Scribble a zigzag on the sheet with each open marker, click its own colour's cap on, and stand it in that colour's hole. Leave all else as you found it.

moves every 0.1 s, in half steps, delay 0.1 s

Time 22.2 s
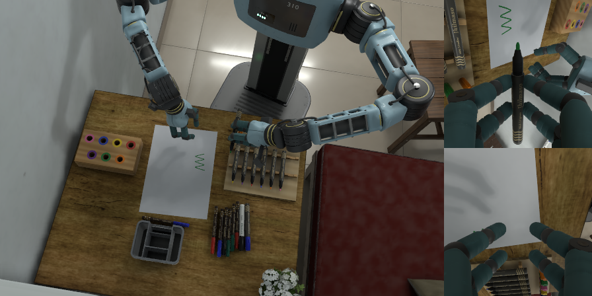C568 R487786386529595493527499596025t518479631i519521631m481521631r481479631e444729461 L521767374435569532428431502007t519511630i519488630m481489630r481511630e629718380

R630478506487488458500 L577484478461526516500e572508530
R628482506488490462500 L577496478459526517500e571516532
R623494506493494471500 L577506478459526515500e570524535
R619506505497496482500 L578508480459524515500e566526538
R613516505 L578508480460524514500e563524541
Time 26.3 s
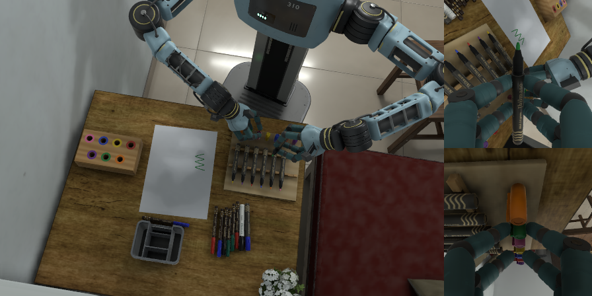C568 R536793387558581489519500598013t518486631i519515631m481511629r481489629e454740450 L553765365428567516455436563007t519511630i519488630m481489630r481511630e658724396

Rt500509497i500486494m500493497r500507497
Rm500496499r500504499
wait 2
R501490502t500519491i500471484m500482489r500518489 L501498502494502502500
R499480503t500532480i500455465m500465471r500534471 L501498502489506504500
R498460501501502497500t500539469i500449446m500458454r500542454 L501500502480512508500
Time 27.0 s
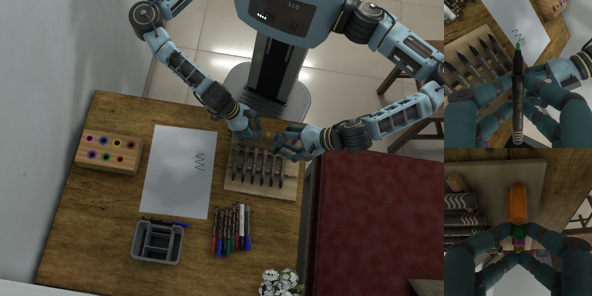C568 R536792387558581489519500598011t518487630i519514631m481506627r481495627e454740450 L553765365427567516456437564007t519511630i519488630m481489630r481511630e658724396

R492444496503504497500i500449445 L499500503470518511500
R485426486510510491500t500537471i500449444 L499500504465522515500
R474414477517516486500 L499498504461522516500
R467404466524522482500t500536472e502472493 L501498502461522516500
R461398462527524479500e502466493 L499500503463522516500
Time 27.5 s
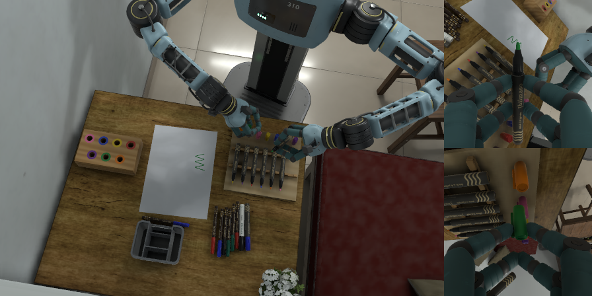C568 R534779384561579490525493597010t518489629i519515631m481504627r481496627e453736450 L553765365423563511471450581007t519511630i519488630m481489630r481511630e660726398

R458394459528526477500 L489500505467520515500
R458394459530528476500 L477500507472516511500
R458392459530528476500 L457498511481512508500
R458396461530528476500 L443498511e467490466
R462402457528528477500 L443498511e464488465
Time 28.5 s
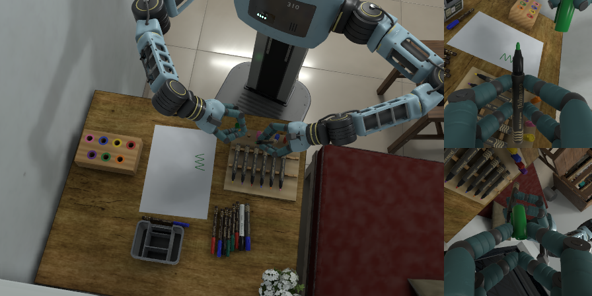C568 R520742365581559492548444567010t518489629i519515631m481504627r481496627e459725444 L541765367419558508486467593007t519511630i519488630m481489630r481511630e655725394

R507502441529528478500t500536473i500449443
R509506447527526479500
R513512462520522483500
R517516480513516488500
R515518495
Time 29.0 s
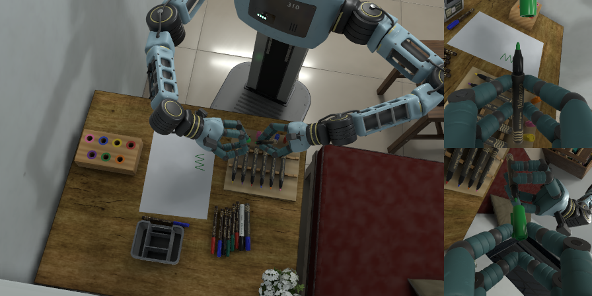C568 R522743354586549488548426546010t518489629i519515631m481504627r481496627e469727437 L541765366419558508486467593007t519511630i519488630m481489630r481511630e655725394

R514516504503504497500
hold
R504504507
hold
R499500504
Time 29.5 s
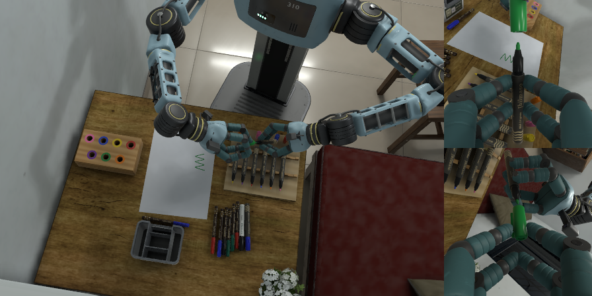C568 R525746353587547487548423543010t518489629i519515631m481504627r481496627e469729437 L541765367419558508486467593007t519511630i519488630m481489630r481511630e655725394

hold
hold
hold
R503510503508498491500t501536474i500449442
R509522503514496483500
R514530506514496483500
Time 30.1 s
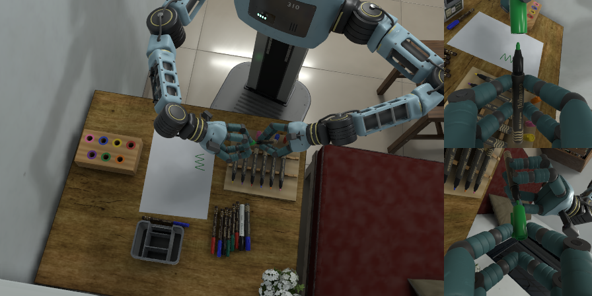C568 R525746353588546488546422541010t519488629i519515631m481504627r481496627e469730437 L541765367419558508486467593007t519511630i519488630m481489630r481511630e655725394

R515528508509498489500
R512520511
R507510510
R507502510499500503500
R509496510497500505500
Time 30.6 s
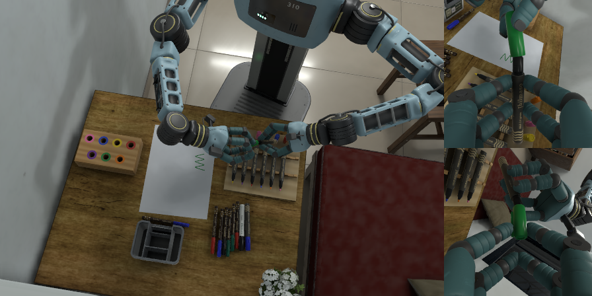C568 R528751354591540491541417538010t519488629i519515631m481504627r481496627e472734436 L541765367419558508486467593007t519511630i519488630m481489630r481511630e655725394

R510494512493500511500
R510496512488500516500t499536475i500449441
R510498513484502522500
R510500512484502522500
R507500508486502517500
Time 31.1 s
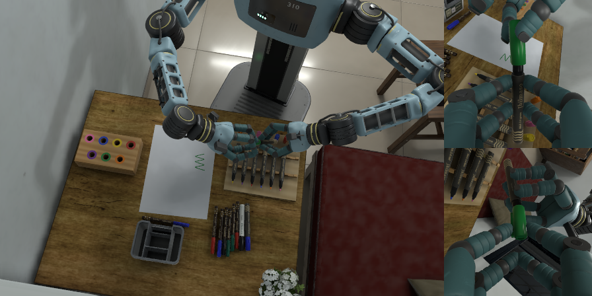C568 R529751356587547489547423542010t519488629i519514631m481504627r481496627e468733437 L541765367419558508486467593007t519511630i519489630m481489630r481511630e655725394

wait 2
R499498504500500500500
R499498504
hold
R501500504
R506506506
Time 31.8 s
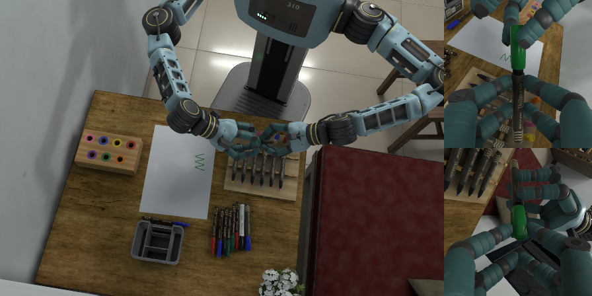C568 R530751357584553485553429546010t518488629i519514631m481504627r481496627e466732439 L541765367419558508486467593007t519511630i519489630m481489630r481511630e655725394

R511514509
R517522514
R517524516
R519524515
R517520514
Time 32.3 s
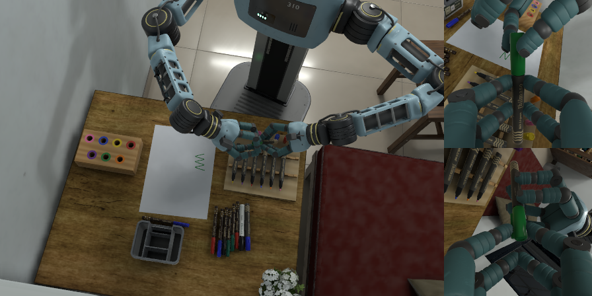C568 R532753357584553485553429546010t518488629i519514631m481504627r481496627e465733439 L541766367419559508486467593007t518511630i519489630m481489630r481511630e655725394

R513514508t501537471i500449446 Lt500463469i500549446m500549446r500451446
R506506505
R498494501
R493488498
R492486496
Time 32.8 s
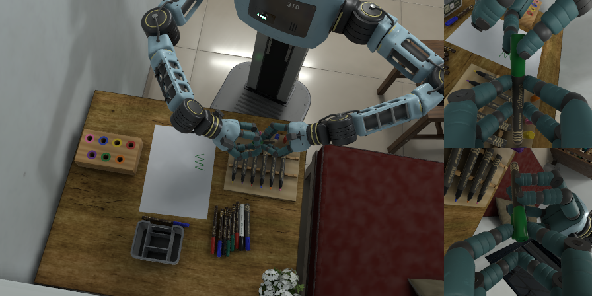C568 R532754358584553485553429546010t518489629i519515631m481504627r481496627e465734439 L542766367420559509486467593007t518511629i519489630m481489630r481511630e655725394

R493488498
hold
R496494501
hold
hold
hold
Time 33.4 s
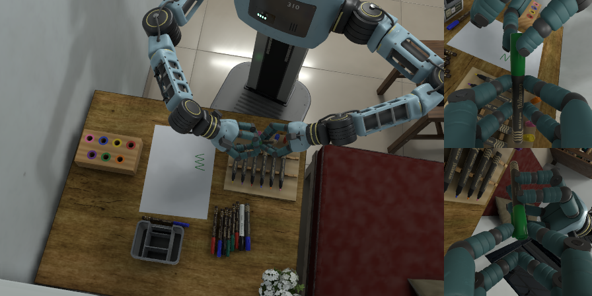C568 R531752357584553485553429546010t519489629i519515631m481504627r481496627e466733439 L541765367419558508486467593007t518511629i519488630m481489630r481511630e655725393

R495496504 L499500504t500479488i500533478m500533478r500467478
L497500503t500501500i500501500m500499500r500499500
R493496504 L495500504t500502500i500498500m500498500r500502500
R493498504 L495500504t500504500i500496500m500496500r500504500
R493498504 L495500504
R493498504 L497498503
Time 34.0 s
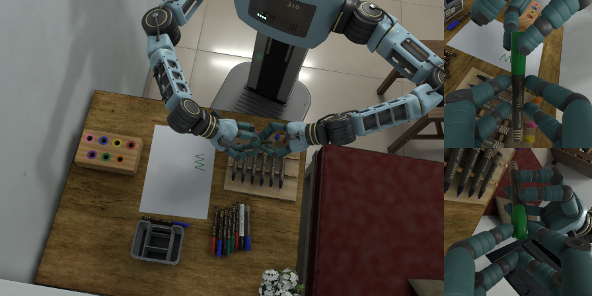C568 R530752357584553485553429546010t519489628i519515631m481504627r481496627e466733439 L540765367419558508486467593014t518515630i519485631m481485631r481515631e655725393

R485496505 L511490501
R472494504501502502500 L525484501500498500500t500499500i500499500
R444490509500508506500 L539482496505494494500t500499500
R418488511500514513500e459476530 L544488495510488491500t500501500i500498500m500498500r500502500
R395486514498524520500 L539502490514480485500t500503501i500498500m500497500r500503500
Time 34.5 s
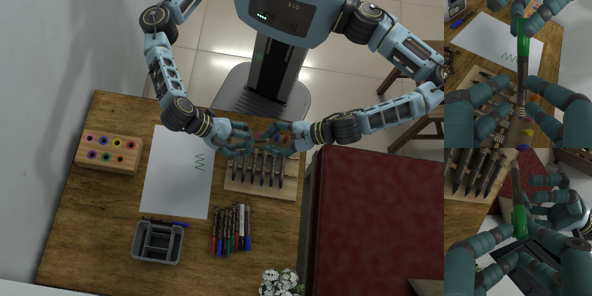C568 R525751357582554483555430545010t519489628i519515631m481504627r481496627e464732440 L545763366420559507483466593016t518515629i519483631m481484631r481516631e657725395

R381488514498530526500 L530514489518474484500i500498500
R376488513497536530500 L524522488521472481500t500503501
R374490512497536532500 L522524489523470478500
R376490511498538534500e458462553 L522524489523470478500
R376490511498538534500e465460549 L519524488521470479500
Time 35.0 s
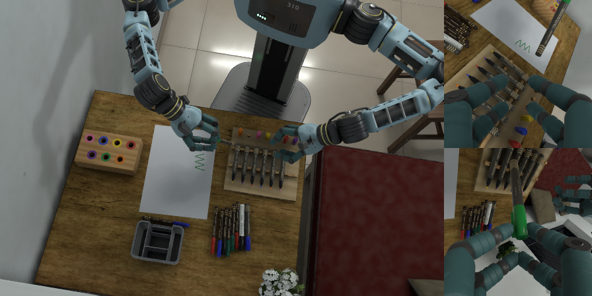C568 R499749359565568465576443531010t519489628i519515631m481504627r481496627e451726451 L551766363427568502462457582022t518519631i519481631m481481631r481519631e659725398

R376490513498538534500i501448444e469460549 L519524488521470479500
R376490513497538532500 L520526490521470479500r500501500
R376490511499538532500 L521524487521470479500
R376490511497538532500 L521524487521470481500i500499500
R378490511498538534500 L521524487521470481500
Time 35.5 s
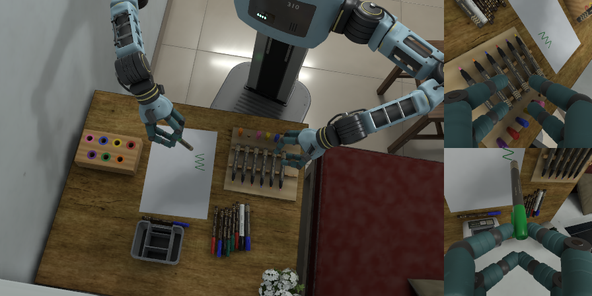C568 R473748360535579450593464508010t519489628i519515631m481504627r481496627e444719462 L555772360438578499440453564022t518519631i519481631m481481631r481519631e658724396

R378492511498538534500 L522526489523470478500
R377490509498536534500e495478518 L521526487523470478500
R375494509499536530500e497480516 L521526487523470478500
R372496506499528525500 L519524488521470479500
R370504505500522519500 L519524488521470479500
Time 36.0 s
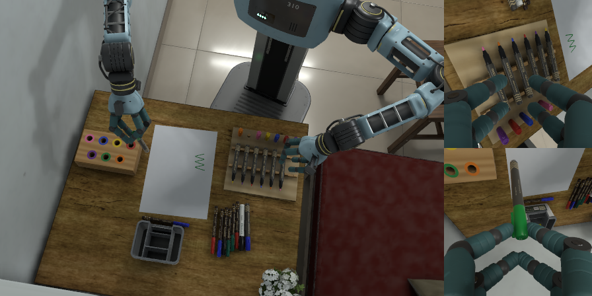C568 R449746361505582444598484486010t519489628i519515631m481504627r481496627e442715468 L560777357448586500423453543023t518519631i519480631m481481631r481520631e655723394

R371514504 L519526488521470479500
R380524504 L517530488521472481500
R406536502499502503500 L510538491516478485500
R438546503 L501544496513484488500
R471540501 L494544500506490494500e476502482
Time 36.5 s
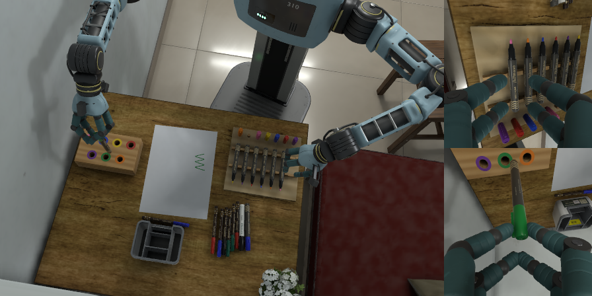C568 R421751361494582444597491476010t519489628i519515631m481504627r481496627e442717467 L564785355461592505410461518023t518519631i519480631m481481631r481520631e651722391

R490530501 L490538503e479500486
L492524502
hold
hold
hold
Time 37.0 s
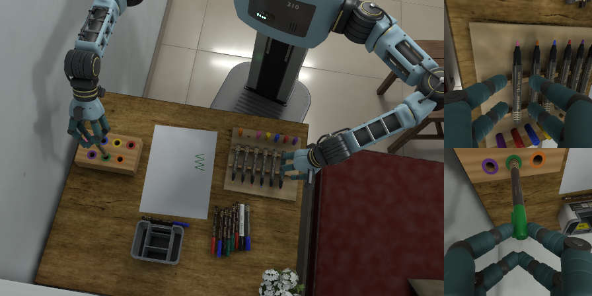C568 R419756361493582443597492476010t519489628i519515631m481504627r481496627e442720466 L562791355463593506409462514023t518519631i519480631m481481631r481520631e648722388

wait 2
Rt499536472i501448444
Ri501448444
Ri501448444
Ri501448444
Rt501536472i501448444
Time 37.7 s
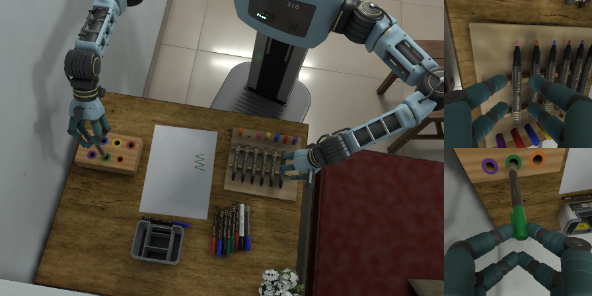C568 R419756361493582443597492476010t517489628i519515631m481504627r481496627e442720466 L562791355463593506409462514023t518519631i519480631m481481631r481520631e648722388

hold
R503500501 L501500502t500498500i500505499m500505499r500495499
R503502501 L501504502t500486495i500522491m500522491r500478491
R505506503 L497512503t500495499i500508498m500508498r500492498
R505510503 L495524504t500484493i500523489m500523489r500477489
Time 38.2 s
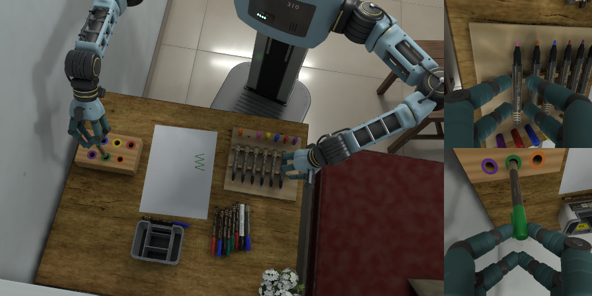C568 R419756361493582443597492476010t518489628i519515631m481504627r481496627e442720466 L562791355463593506409462514005t518512629i519491627m481491627r481509628e648722388

R503512503 L491532505501500497500t500506503i500490504m500490504r500509504
R503512501 L489536505i500489505
R503510501 L489530505
L490522503m500494502
L494514502
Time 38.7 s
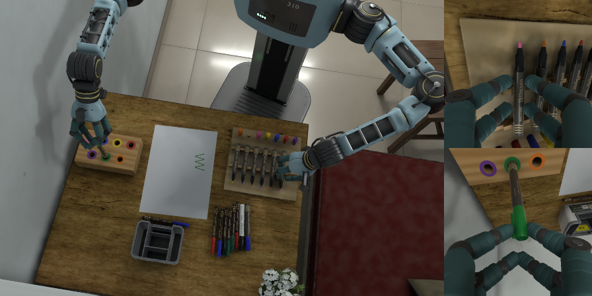C568 R420758361493582443597492476010t518489628i519515631m481504627r481496627e442721467 L560798355464593506408463514015t518516631i519485631m481485630r481515630e645724386

hold
hold
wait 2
R499502503
R499496503
R499490503
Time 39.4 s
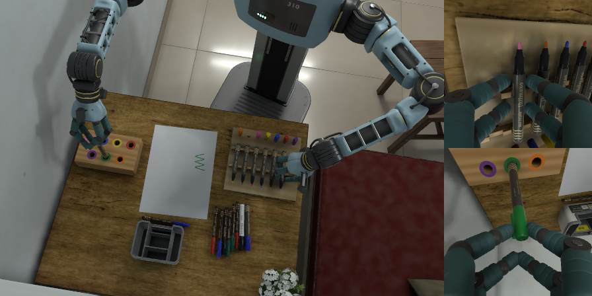C568 R420757361493582443597492476010t518489628i519515631m481504627r481496627e442721466 L560799355464593506408463514017t518516631i519484631m481484631r481516631e644724386

R501486502
hold
hold
hold
R501498502
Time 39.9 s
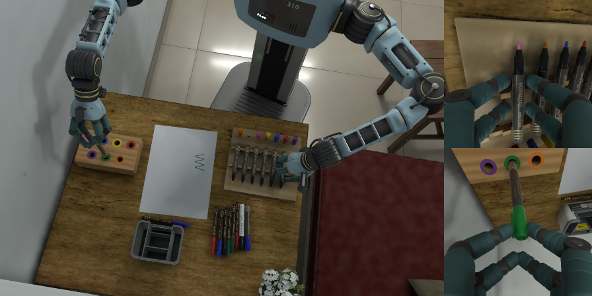C568 R419756361493582443597492476010t518489628i519515631m481504627r481496627e442720466 L559799355464593506408463514017t518516631i519484631m481484631r481516631e644724386

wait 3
R501500502e503494497
R500502500
R499506498
R499510498
R500512500
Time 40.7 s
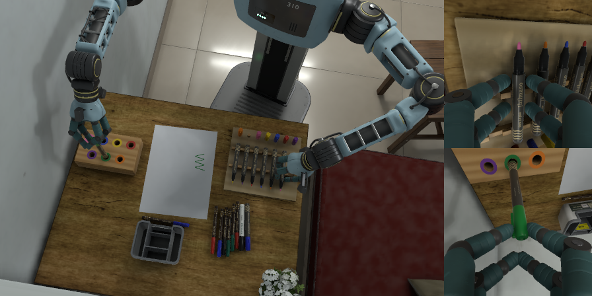C568 R419756361493582443597492476010t518489628i519515631m481504627r481496627e442719466 L559799355464593506408463514017t518516631i519484631m481484631r481516631e644724386

R501512502
hold
hold
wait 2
Lt500495500i500505500m500504500r500496500
hold
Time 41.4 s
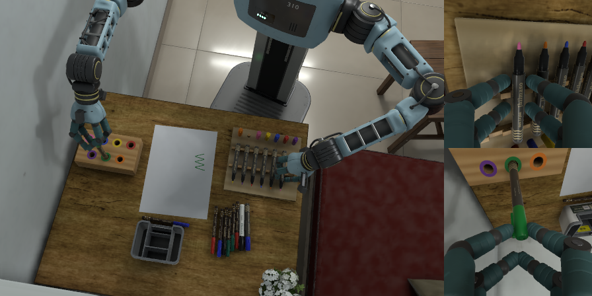C568 R419759360493582443597492476010t518489628i519515631m481504627r481496627e442720466 L559799355464593506408463514017t518516631i519484631m481484631r481516631e644724386

Lt500495500i500505500m500504500
Lt500499499i500502499m500501500r500499500
L501500502t500483491i500526486m500525487r500475487
Lt500468478i500545463m500544465r500457465
Lt500461468i500551444m500550446r500450446
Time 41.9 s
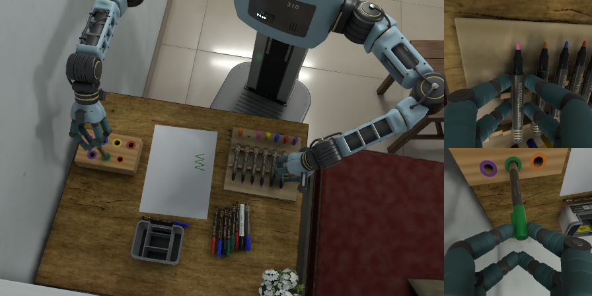C568 R419758360493582443597492476010t518489628i519515631m481504627r481496627e442720466 L559799355464593506408463514010t518513631i519487631m481487631r481513631e644724386

Lt500462470
R503502503 L501494502t500463471r500452448
R501508504 L501486502
R501518504498500501500 L501470502
R500528506 L501454502
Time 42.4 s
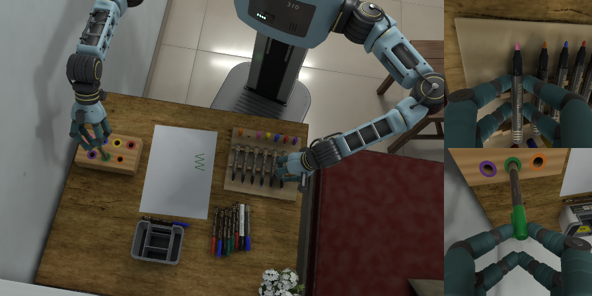C568 R419759360493582443597492476010t518489628i519515631m481504627r481496627e442720466 L559799355464593506408463514007t518510629i519488631m481488630r481511630e644724386

R500534506496500499500 L501448502
R500536508 L501454502
R500528506 L501468502
R501520504
R501510502 L501494502
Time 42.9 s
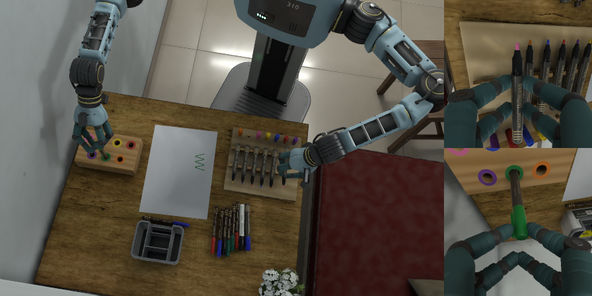C568 R419766361493581442597491476010t518489628i519515631m481504627r481496627e441723468 L559790355464593506408463514007t518510629i519488631m481488630r481511630e646722387

R501504502
hold
hold
hold
Rt500521489i501465478m500474481r500526481 L495498504503498501500
Rt499500500i500500501m500500501r500500501 L485496505507496502500
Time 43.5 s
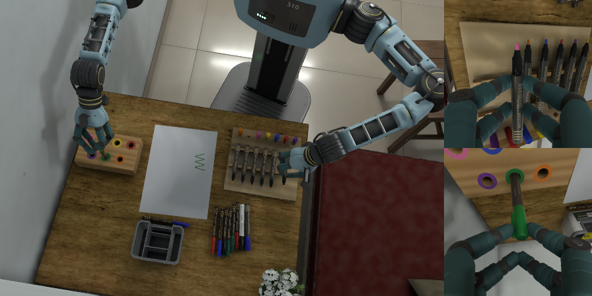C568 R419767361493581442597491476010t518489628i519515631m481504627r481496627e441724468 L559789355464593506408463514007t518510629i519488631m481488630r481511630e646722387

Rt500498500i500502500m500502500r500498500 L471494507514494504500t501464472i500550444m500549446
Rt500496500i500504500m500504500r500496500 L461494510519490507500
L453494510523488507500e462500480
Ri500502499 L451492511523488507500e458498480
R503492501t500499500m500506501r500494501 L449492512525488507500
